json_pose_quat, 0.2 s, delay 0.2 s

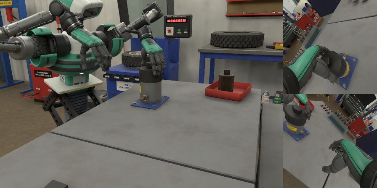R 531 -202 205, 1 1 -100, 85 52 1, 70, tips 15 4 125, 21 89 126, 4 90 125, -12 90 122, -28 91 108. L 529 74 148, -1 -1 -100, -96 29 0, 96, tips 15 14 122, 21 -105 124, 4 -103 125, -13 -103 122, -28 -101 104. Base. Camera 1255 -670 369, -69 66 -30, 69 72 -2
{"right": {"position": [0.531, -0.202, 0.205], "rotation": [0.002, 0.490, 0.872, 0.005], "gripper": 0.070, "thumb": [0.015, 0.004, 0.125], "index": [0.021, 0.089, 0.126], "middle": [0.004, 0.090, 0.125], "ring": [-0.012, 0.090, 0.122], "little": [-0.028, 0.091, 0.108]}, "left": {"position": [0.529, 0.074, 0.148], "rotation": [0.007, 0.598, -0.802, 0.004], "gripper": 0.096, "thumb": [0.015, 0.014, 0.122], "index": [0.021, -0.105, 0.124], "middle": [0.004, -0.103, 0.125], "ring": [-0.013, -0.103, 0.122], "little": [-0.028, -0.101, 0.104]}, "base": [0.000, 0.000, 0.000]}

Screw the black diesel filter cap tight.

{"right": {"position": [0.532, -0.202, 0.205], "middle": [0.004, 0.089, 0.125], "little": [-0.027, 0.091, 0.109]}, "left": {"position": [0.528, 0.074, 0.148], "rotation": [0.007, 0.535, -0.845, 0.003], "gripper": 0.088, "thumb": [0.015, -0.005, 0.126], "index": [0.021, -0.099, 0.126], "middle": [0.004, -0.099, 0.125], "ring": [-0.013, -0.100, 0.121], "little": [-0.028, -0.099, 0.104]}}
